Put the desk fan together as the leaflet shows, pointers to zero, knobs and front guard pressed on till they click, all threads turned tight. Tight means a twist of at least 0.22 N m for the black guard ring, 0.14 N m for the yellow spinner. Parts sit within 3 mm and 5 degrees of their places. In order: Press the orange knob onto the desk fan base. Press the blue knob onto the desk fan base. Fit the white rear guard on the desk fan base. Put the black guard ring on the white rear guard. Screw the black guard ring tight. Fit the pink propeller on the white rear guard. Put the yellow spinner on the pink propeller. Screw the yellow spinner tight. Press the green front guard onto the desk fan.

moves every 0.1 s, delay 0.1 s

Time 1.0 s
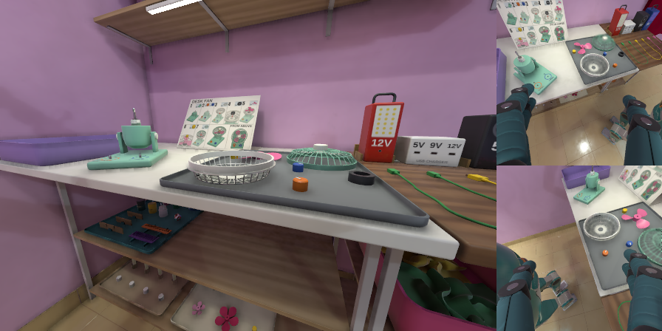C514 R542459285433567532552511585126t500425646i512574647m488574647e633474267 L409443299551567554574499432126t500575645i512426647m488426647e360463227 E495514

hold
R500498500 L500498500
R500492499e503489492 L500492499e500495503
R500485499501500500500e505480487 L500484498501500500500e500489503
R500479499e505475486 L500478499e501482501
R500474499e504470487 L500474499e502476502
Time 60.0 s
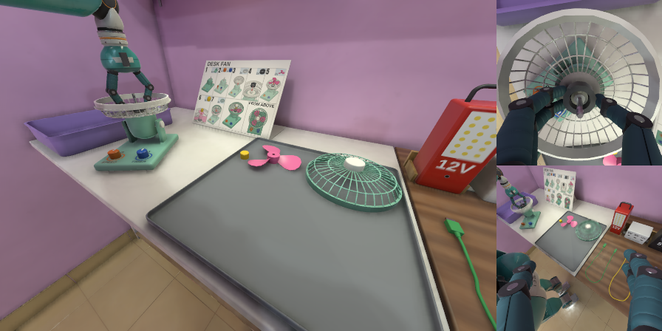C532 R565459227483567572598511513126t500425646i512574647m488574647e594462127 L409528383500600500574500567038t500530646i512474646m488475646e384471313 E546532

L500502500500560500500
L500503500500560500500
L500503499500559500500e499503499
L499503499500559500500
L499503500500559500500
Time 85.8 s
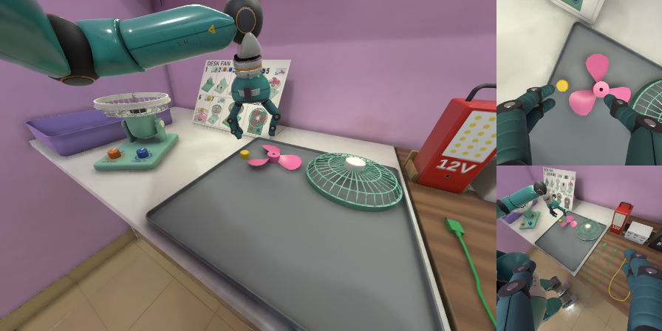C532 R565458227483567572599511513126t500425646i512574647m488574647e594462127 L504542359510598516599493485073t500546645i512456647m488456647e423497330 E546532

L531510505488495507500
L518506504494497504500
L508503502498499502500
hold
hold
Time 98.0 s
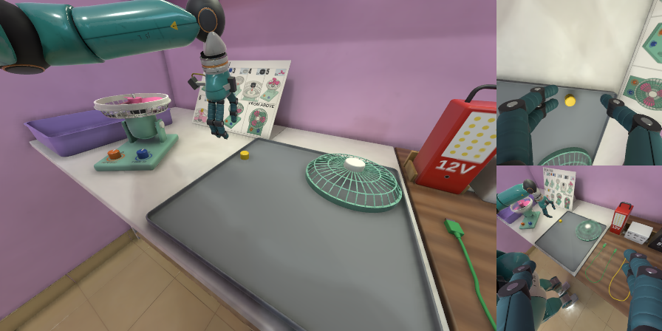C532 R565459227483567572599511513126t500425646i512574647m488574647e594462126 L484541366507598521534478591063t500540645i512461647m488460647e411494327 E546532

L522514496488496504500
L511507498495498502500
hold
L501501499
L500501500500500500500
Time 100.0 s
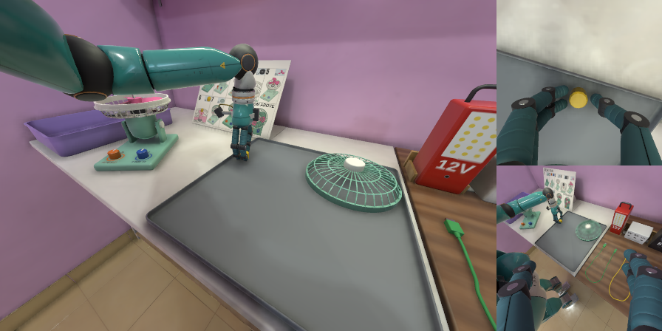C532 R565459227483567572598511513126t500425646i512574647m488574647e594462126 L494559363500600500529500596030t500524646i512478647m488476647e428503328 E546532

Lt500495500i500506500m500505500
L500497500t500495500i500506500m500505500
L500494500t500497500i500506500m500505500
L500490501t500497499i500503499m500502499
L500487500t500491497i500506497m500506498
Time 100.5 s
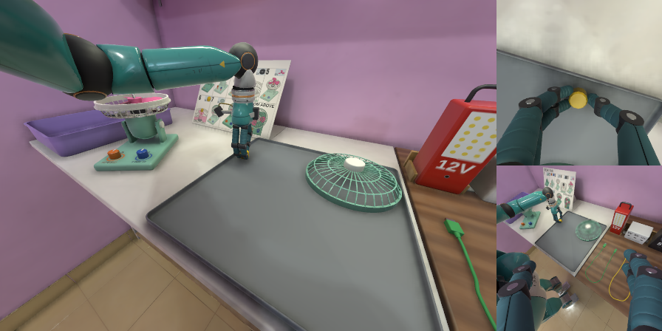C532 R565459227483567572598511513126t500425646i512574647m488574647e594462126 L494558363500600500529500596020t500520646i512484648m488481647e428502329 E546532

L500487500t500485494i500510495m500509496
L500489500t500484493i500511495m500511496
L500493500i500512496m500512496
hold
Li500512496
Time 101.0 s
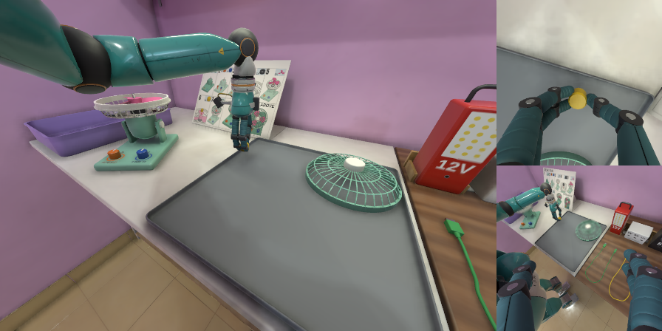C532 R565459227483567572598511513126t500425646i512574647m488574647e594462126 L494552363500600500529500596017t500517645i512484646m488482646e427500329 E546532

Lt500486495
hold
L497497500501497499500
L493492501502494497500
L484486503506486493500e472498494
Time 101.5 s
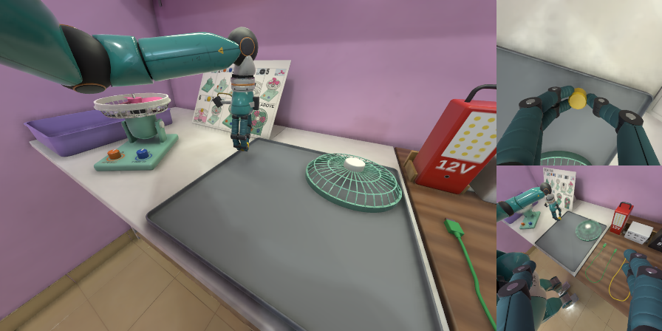C532 R565459227483567572598511513126t500425646i512574647m488574647e594462126 L493552363500600501527499596017t500517645i512485647m488482646e427500329 E546532

L474480505510477489500e457497488
L465476506513469484500e442495479
L461474506515465479500e436496469
L459474506514464477500e440503461
L458473508512464476500e450513456
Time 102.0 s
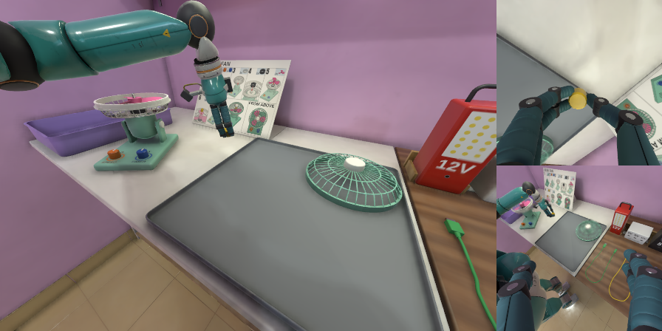C532 R565459227483567572598511513126t500425646i512574647m488574647e594462126 L479540366519595525479479595017t500517645i512485647m488482646e402498320 E546532

L455472510508462477500
L452470511503461478500
L451469512498460479500
L450470512493459481500
L451474513488459483500
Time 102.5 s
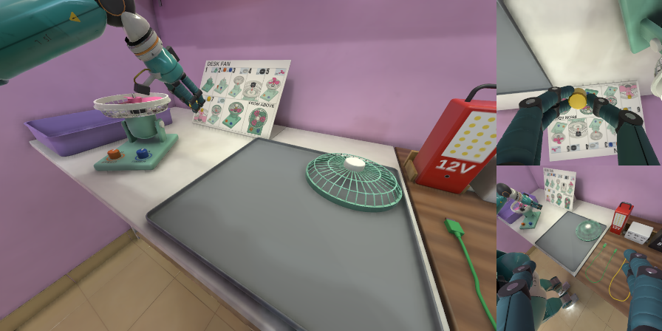C532 R565459227483567572598511513126t500425646i512574647m488574647e594462126 L454524372526580554416492553017t500517645i512485647m488482646e384506300 E546532

L452478514484460485500
L454485514478460489500e500477518
L455490513473461492500e493453523
L457492513471461495500e492439523
L459494513471462497500e497432522
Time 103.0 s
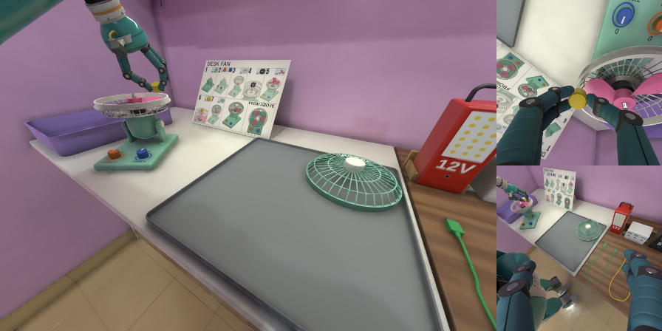C532 R565459227483567572598511513126t500425646i512574647m488574647e594462126 L425513379508594534406519470017t500517645i512485647m488482646e382491307 E546532

L463497512475466499500e502439517
L470501509481472501500e507452513
L480503506489481501500e507471509
L489502504495490501500
L495503501498496501500
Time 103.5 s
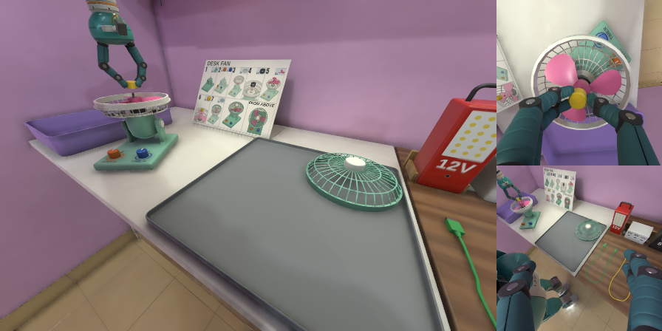C532 R565459227483567572598511513126t500425646i512574647m488574647e594462126 L410512383500600502433501426017t500517645i512485647m488482646e384469313 E546532

hold
hold
L500501500501500500500
hold
hold
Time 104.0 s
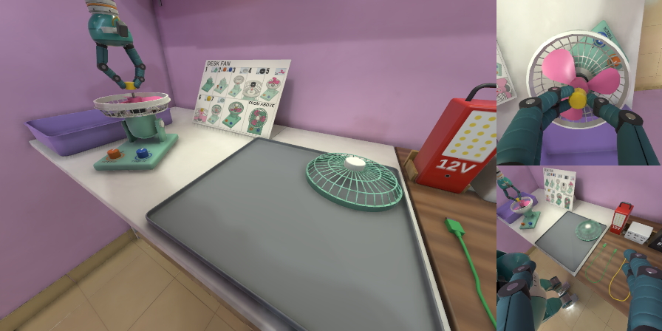C532 R565458227483567572598511513126t500425646i512574647m488574647e594462126 L409513383500600500436500423017t500517645i512485647m488482646e384469314 E546532

hold
L500501500
L501503500
L501504500499500500500
L500505499
L500505500
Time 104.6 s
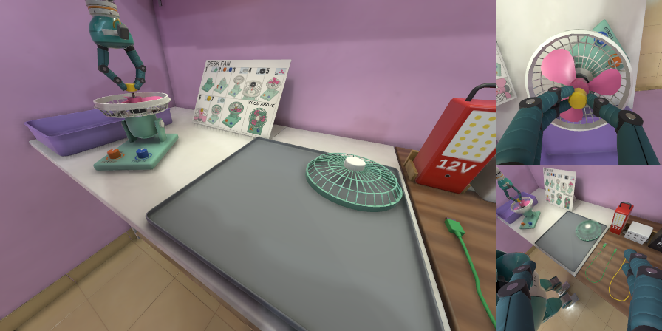C532 R565458227483567572598511513126t500425646i512574647m488574647e594462126 L409514383500600500436500423017t500517645i512485647m488482646e385469314 E546532

L500506500
L500505500
L500506500
L500505500
L500504500
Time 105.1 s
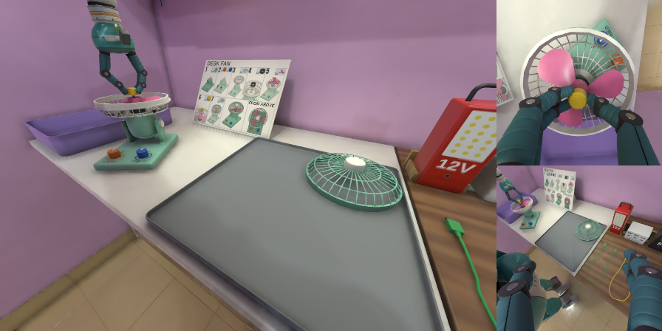C532 R565458227483567572598511513126t500425646i512574647m488574647e594462126 L409517383499600500436499423017t500518645i512485647m488482646e384470314 E546532

L500500500
hold
hold
hold
hold
hold
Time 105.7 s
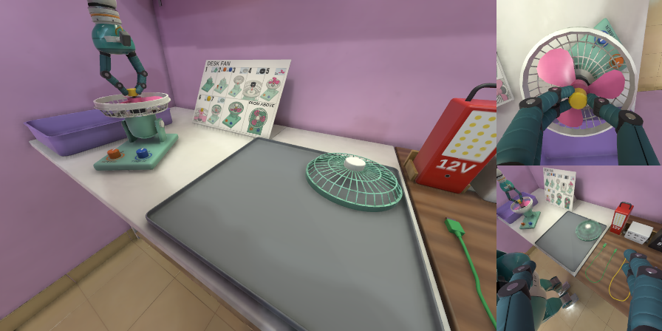C532 R565458227483567572598511513126t500425646i512574647m488574647e594462126 L409517383500600500436500423017t500518645i512485646m488483646e384470314 E546532

L500501500500523500500
L500501500500546500500t500487495i500509497m500509497
L499501500500554501500t500488495i500508497
L500501500500555501500m500508498
L500501501500556500500t500489496i500508498
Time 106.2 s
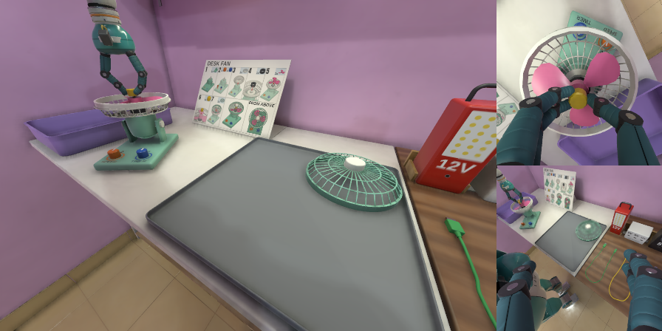C532 R565458227483567572598511513126t500425646i512574647m488574647e594462126 L409517383499600500401499487017t500518645i512485646m488483646e384469313 E546532

L500501501500556500500i500507498m500507498
L500501501500555501500t500489496
L500501501500555501500
L501501501500556500500e500502499
L501501501500556500500m500506498
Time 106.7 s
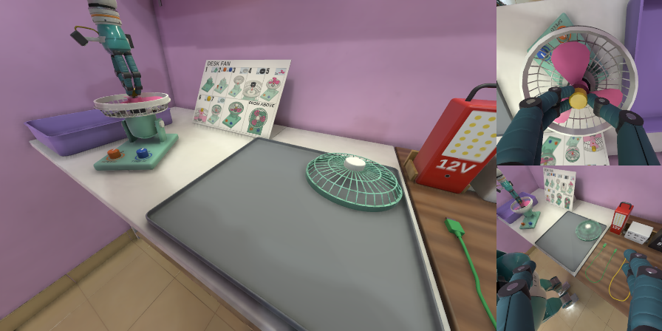C532 R565459227483567572598511513126t500425646i512574647m488574647e594462126 L409517383500600500439500579017t500519646i512485646m488483646e384468314 E546532

L501501500500556500500i500506498
L501501500501555500500
L502501500501556500500
L502501500500555500500
L502501500500555500500
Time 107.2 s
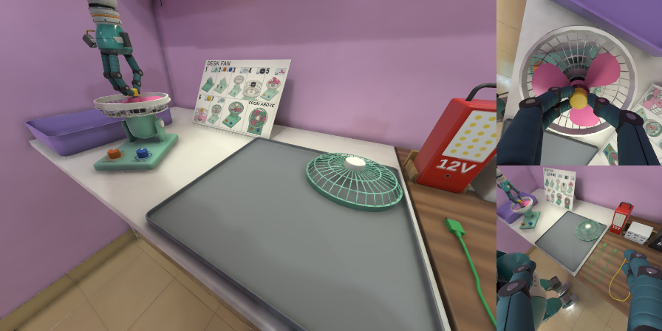C532 R565458227483567572598511513126t500425646i512574647m488574647e594461126 L409517384500600500537500593017t500519645i512485646m488483646e385467314 E546532

L502501499500556500500
L502501499501556500500
L501501499501555500500
L501501499500556500500e499504499
L501501498500556500500
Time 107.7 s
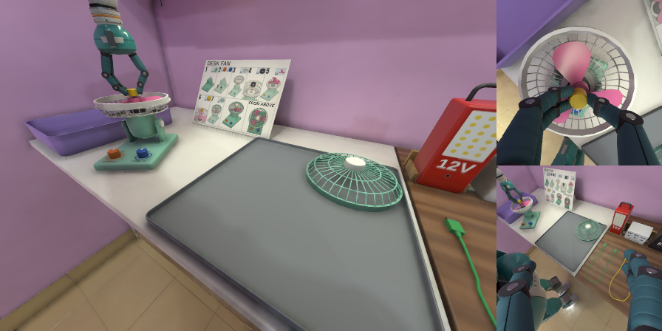C532 R565458227483567572598511513126t500425646i512574647m488574647e594461126 L410517383500600500597500526018t500518645i512485646m488483646e384466314 E546532

L501501498500555500500
L500501498500555500500
L500501498500556500500
L500501499500556500500
L500501499500555500500
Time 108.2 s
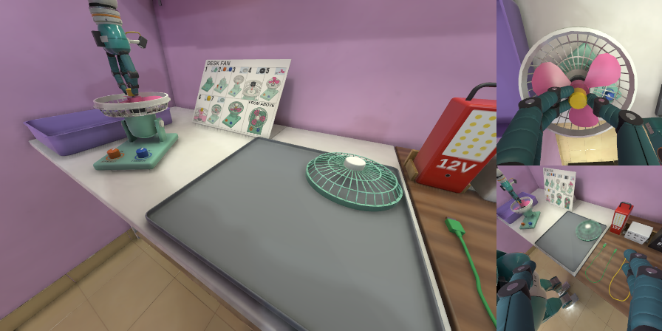C532 R565458227483567572598511513126t500425646i512574647m488574647e594461126 L410517383500600500564500423018t500518645i512484646m488482646e384466313 E546532

L499501499500555500500
L499501499500556501500
L499501499500552501500
L500501500499532500500
L500501500499512500500
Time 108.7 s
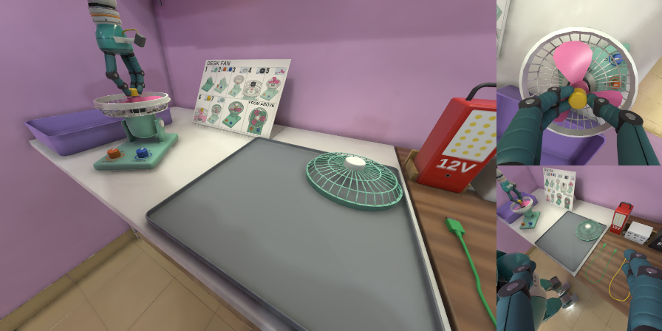C532 R565458230483567572598511513126t500425646i512574647m488574647e594461129 L409517385500600500480500402018t500518645i512484646m488482646e384466316 E546532

hold
hold
L500501500500498500500t500493497i500506498m500505498
L500501500500497500500t500497499i500502499m500502499
Lt500501500i500499500m500499500
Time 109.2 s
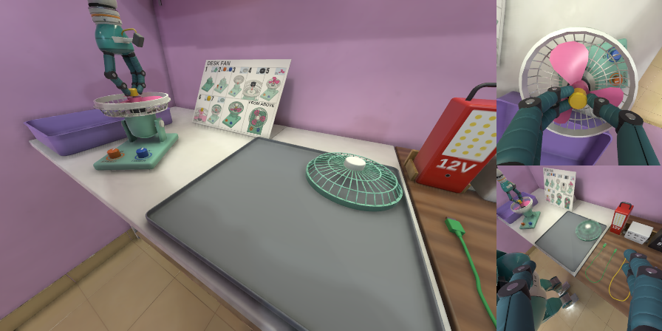C532 R565458227483567572598511513126t500425646i512574647m488574647e594461126 L410517383500600500479500402018t500518645i512484646m488482646e384466313 E546532

L500501500500496500500t500502500i500498500m500498500
L500501500500477500500t500503500i500496500m500497500
L500501500500456500500t500504500i500495500m500496500e500503501
L500500500500447500500t500506500i500492500m500494500
L501499501500444499500t500504500m500497500
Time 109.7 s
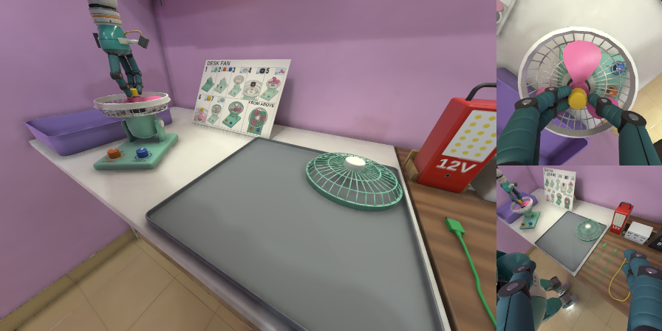C532 R565458230483567572599511513126t500425646i512574647m488574647e594461129 L409517385499600500533500406028t500523646i512479646m488477646e383467316 E546532

L501499501500445499500i500496500
L500499501500445499500i500499500
L500500501500444500500
L500500501500445500500e501503501
L500500501500445500500
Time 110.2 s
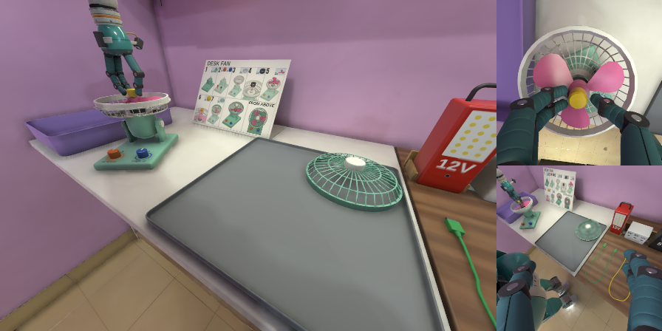C532 R565458227483567572598511513126t500425646i512574647m488574647e594462126 L410517383500600500598500480033t500525646i512475646m488476646e384467314 E546532

L500500500500444499500
L500499501500444499500
L499500500500444500500
L499500500500445500500
L499500500500445499500
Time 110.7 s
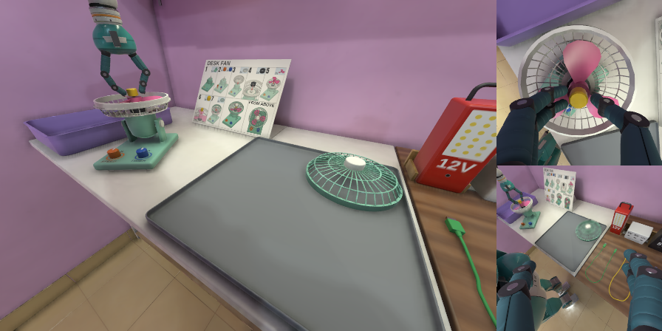C532 R565458227483567572598511513126t500425646i512574647m488574647e594461126 L409517383500600500567500575033t500525646i512475646m488476646e384467313 E546532

L500500500500445499500e500502501
L500500500499444500500
L499500500499445500500
L499500500500445500500e501504499
L500500499500445500500
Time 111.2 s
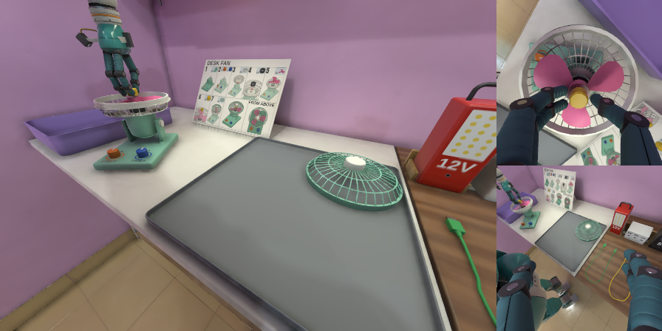C532 R565458227483567572598511513126t500425646i512574647m488574647e594461126 L409517383500600500469500595033t500525646i512475646m488476646e384468314 E546532

L500500499500445500500
L499501499500445500500
L500500500500444499500
L500500499500444499500
L500500499500445500500
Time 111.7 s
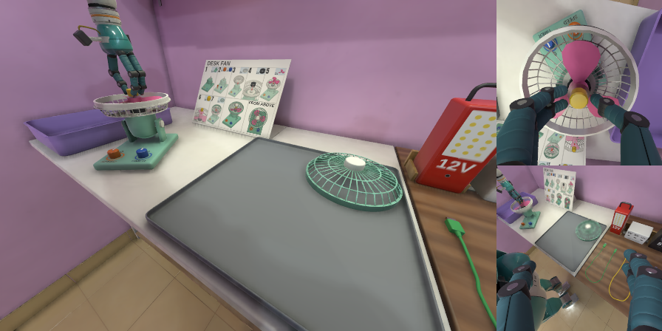C532 R565458227483567572598511513126t500425646i512574647m488574647e594461126 L409517383500600500405500532033t500525646i512475646m488476646e384468313 E546532

L500501499499445500500e502504502
L501500500500445499500
L501500500500444499500
L500500499500448500500
L500500500500468500500
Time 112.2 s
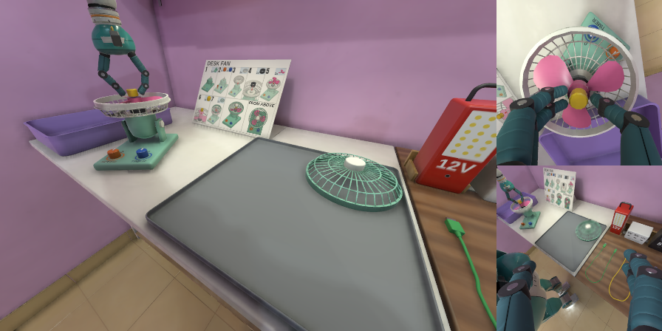C532 R565458227483567572598511513126t500425646i512574647m488574647e594462126 L409517383500600500430500429033t500525646i512475646m488476646e384470313 E546532

L500500500
L500500500500498500500
hold
hold
L500500500500502500500t500496500i500504500m500503500
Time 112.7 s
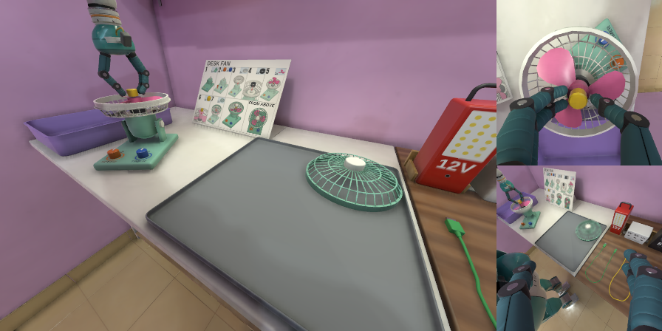C532 R565458227483567572598511513126t500425646i512574647m488574647e594462126 L409518383500600500438500422033t500525646i512475646m488476646e384470313 E546532

L500500500500503500500t500495500m500504500
Lt500495500i500504500
Lt500495500i500504500m500504500
Lt500495500i500504500m500504500
Lt500499500i500504500m500504500
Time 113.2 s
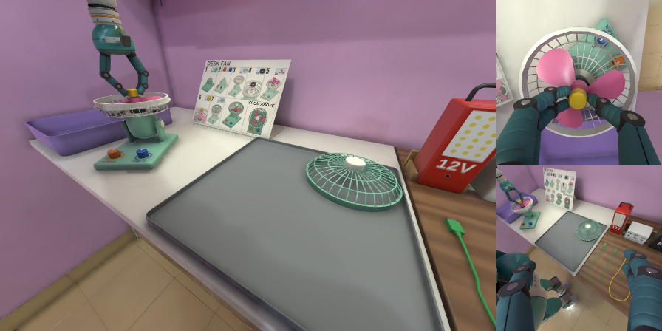C532 R565458227483567572598511513126t500425646i512574647m488574647e594462126 L409518383500600500436500423023t500520646i512480646m488480646e384470313 E546532

Li500504500m500499500
Lt500497499i500501500m500501500
Lt500492498i500502499m500503499
L500500500500504500500t500489496i500505498m500506498
L500500500500523500500t500491497i500504498
L500500501500543500500
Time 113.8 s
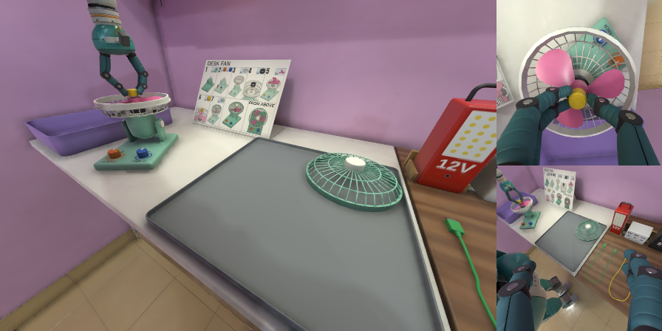C532 R565458227483567572598511513126t500425646i512574647m488574647e594462126 L409518383500600500425500433020t500518645i512482646m488481646e384470313 E546532

L500500501500553500500t500493498m500505499
L500500501500555500500t500492497i500505499
L501500501500556500500t500491497
L501500501500556500500t500490496i500506498m500506498e500500499
L501500501500555500500t500489496
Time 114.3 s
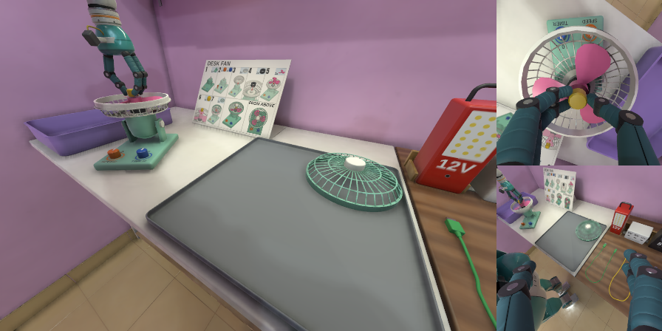C532 R565458227483567572598511513126t500425646i512574647m488574647e594462126 L409518383500600500404500529020t500518646i512482646m488482646e384468314 E546532

L501500501500556500500
L502499500501556500500
L502500500501555500500
L502500500500556500500
L502499500500556500500
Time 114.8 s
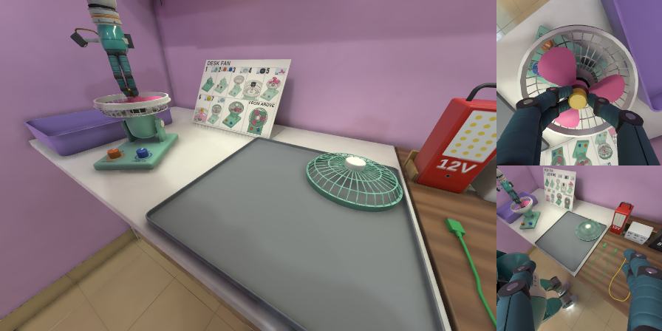C532 R565458227483567572599511513126t500425646i512574647m488574647e594461126 L409518383500600500466500594019t500518646i512483646m488482646e384468313 E546532

L502500499500555500500e500502500
L502500499500556501500
L502500499500556501500
L502500498500556500500
L501500498500556500500
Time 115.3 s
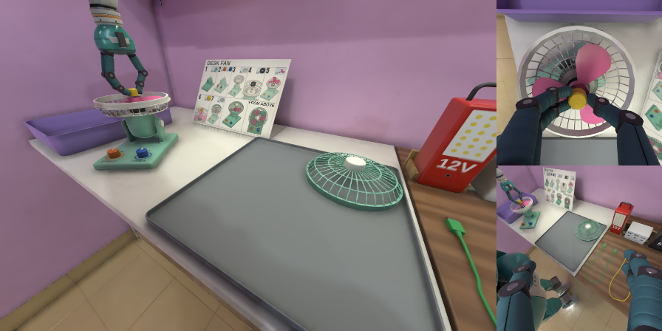C532 R565458227483567572598511513126t500425646i512574647m488574647e594461126 L410517384500600500572500570019t500518646i512482646m488482646e384467314 E546532

L501500498500555500500
L501500498500555500500
L500500498500555501500
L500500498500555501500
L500500498500555500500
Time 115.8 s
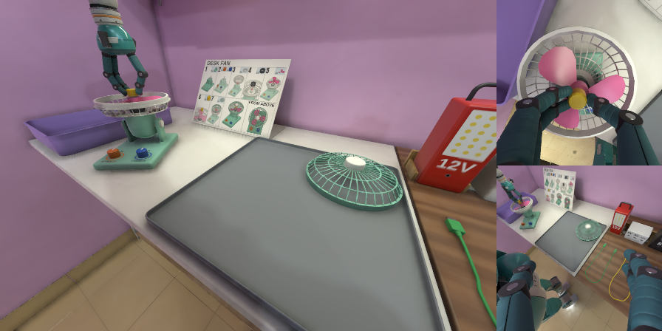C532 R565458227483567572598511513126t500425646i512574647m488574647e594461126 L410518383500600501597500474019t500518645i512482646m488481646e384466313 E546532

L499500498500556500500e499503501
L499500499500556501500
L499500499500556501500
L499500499500555501500
L499500500500556500500
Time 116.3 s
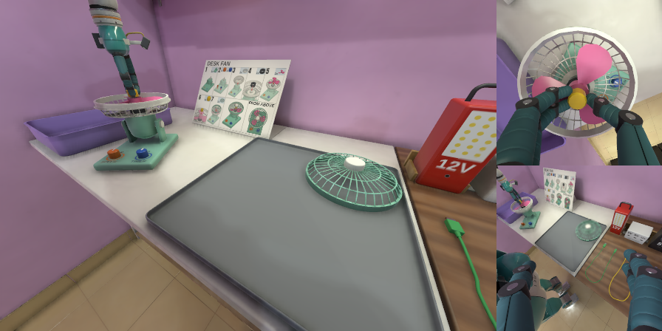C532 R565458230483567572598511513126t500425646i512574647m488574647e594461129 L410518385500600500536500407019t500518645i512482646m488481646e384467316 E546532

L499500500500552500500
L499499500500532500500
L500499501500512500500
L500500501
hold
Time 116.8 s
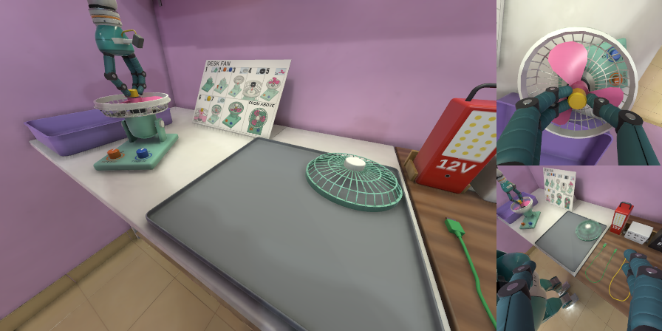C532 R565458227483567572598511513126t500425646i512574647m488574647e594462126 L409518383500600500477500403019t500518645i512482646m488481646e384467313 E546532

Lt500493498i500505499m500505499
L500500501500498500500t500498499i500502499m500502499
L500499501500497500500t500501500i500499500m500499500
L500500500t500502500i500498500m500498500
L500500500500496500500t500503500i500496500m500496500
L500500500500477500500t500504500i500495500m500495500
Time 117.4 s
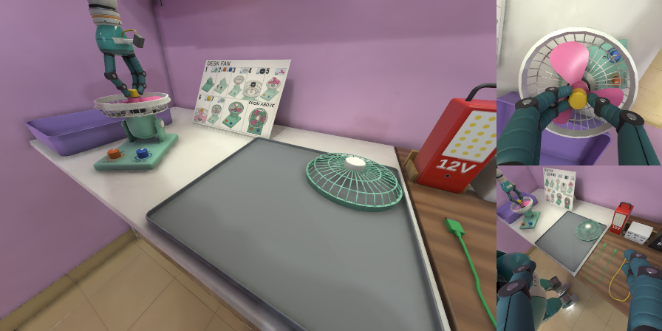C532 R565458227483567572598511513126t500425646i512574647m488574647e594462126 L409518383500600500480500402023t500520646i512481646m488480646e384466313 E546532

L501500500500456500500t500505499e500503501
L501500500500446500500m500498500
L500500501500445500500
L500500501500444500500t500501500
L501500500500444499500
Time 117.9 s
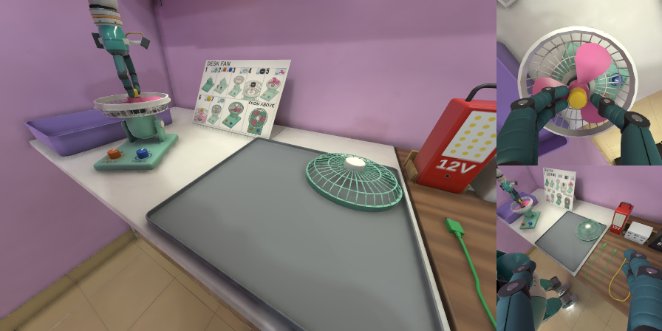C532 R565459227483567572598511513126t500425646i512574647m488574647e594462126 L410518383500600500551500414032t500525645i512476646m488476646e384467313 E546532

L500500500500445499500
L500500501500445500500e500503501
L500500501500445500500
L500500501500444500500
L499500501500444500500
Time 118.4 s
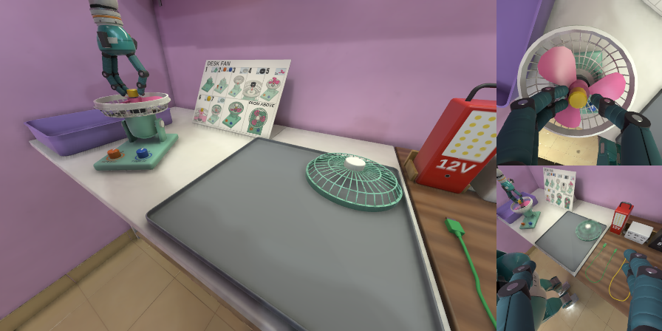C532 R565459227483567572598511513126t500425646i512574647m488574647e594462126 L410518383500600500600500501033t500526645i512476646m488476646e384468314 E546532

L499500500500445499500
L499500500500445499500
L499500500500444500500
L500500500500444500500e501503501
L500500500500444500500
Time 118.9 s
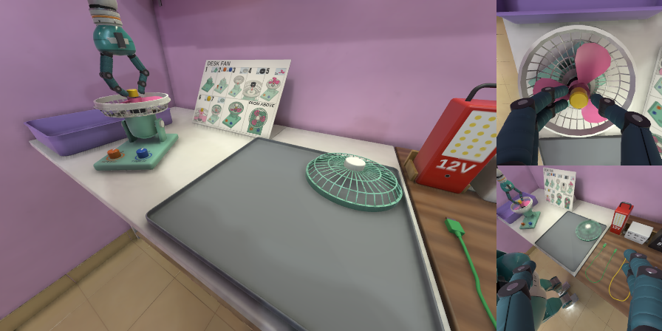C532 R565458227483567572598511513126t500425646i512574647m488574647e594462126 L409518383499600500541500591033t500526645i512476646m488476646e384468314 E546532

L499500500500445499500
L499499500500445499500
L499500499499445500500
L500500499499445500500
L500500500500444500500
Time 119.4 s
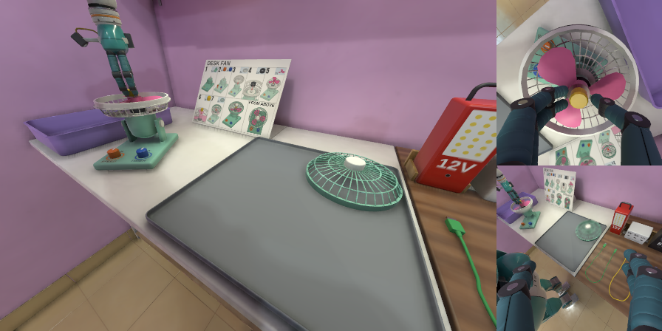C532 R565458227483567572598511513126t500425646i512574647m488574647e594461126 L409517383499600500442500582033t500526645i512476646m488476646e384467314 E546532

L500500499500445500500e500505499
L500500499500445499500
L500500499500444499500
L500500500500445500500
L501500500500445500500
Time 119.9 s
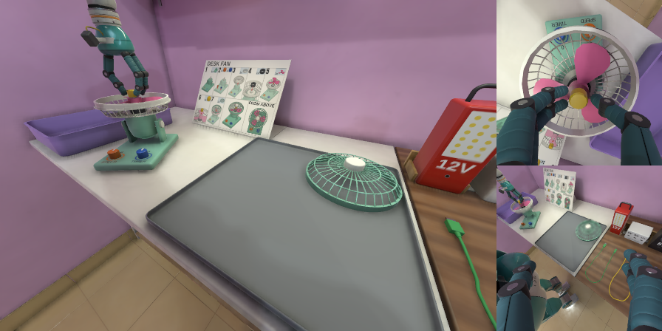C532 R565459227483567572598511513126t500425646i512574647m488574647e594462126 L409518383500600500400500491033t500526645i512476646m488476646e384469313 E546532

L501500500500444500500
L501500499500448499500
L501500499500468499500
L500500500500488500500
hold
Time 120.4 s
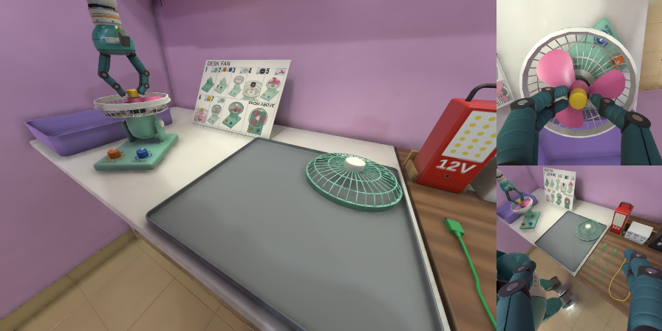C532 R565459227483567572598511513126t500425646i512574647m488574647e594462126 L409518383500600500437500422033t500526645i512476646m488476646e384470313 E546532

hold
L500500500500502500500t500497500i500503500m500503500
L500500500500503500500t500496500i500504500m500504500
Lt500496500
Lt500496500i500504500m500504500
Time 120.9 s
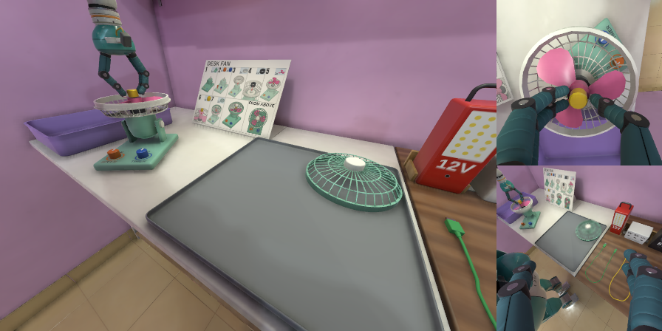C532 R565459227483567572598511513126t500425646i512574647m488574647e594462126 L409518383500600500436500423028t500523645i512479646m488478646e384469313 E546532

Lt500496500i500504500m500504500
Lt500496500i500504500m500504500
Lt500501500i500504500m500499500
Li500504500
Li500504500
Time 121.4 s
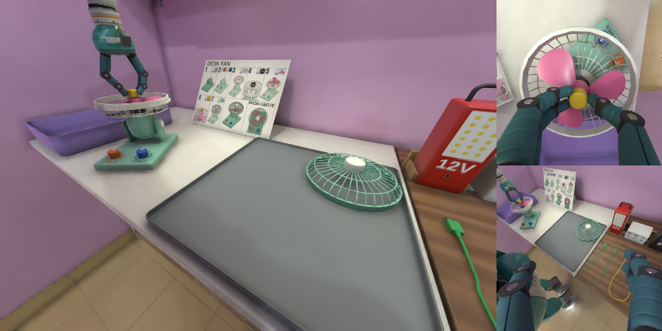C532 R565459227483567572598511513126t500425646i512574647m488574647e594462126 L409518383500600500436500423023t500521645i512484646m488480647e384469313 E546532

L500500500500504500500t500496499i500501499m500503499e501504501
L499500500500523500500t500493499i500502499m500505499
L499501500500543500500t500494499
L499500500500553501500t500496499i500503499
L499500501500556501500t500495498i500504498
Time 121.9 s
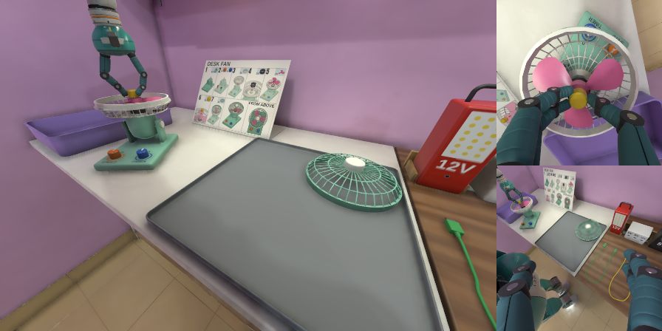C532 R565459227483567572598511513126t500425646i512574647m488574647e594462126 L409518383500600500406500467020t500519645i512484646m488481646e384470313 E546532

L500500501500556500500i500505498m500505499
L500500501500556500500t500493498
L500500501500556500500t500492497i500506498m500506498
L500500501500555500500t500491497
L501500501500556501500m500506498e501501501
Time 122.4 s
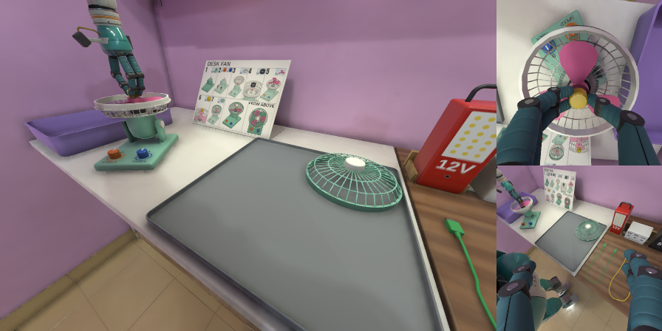C532 R565459227483567572598511513126t500425646i512574647m488574647e594462126 L409518383500600500424500565019t500519645i512484646m488482646e384468313 E546532

L501500501501556501500i500506498
L501500501500556500500
L501500500500556500500
L502500500500555500500
L502500500500556500500
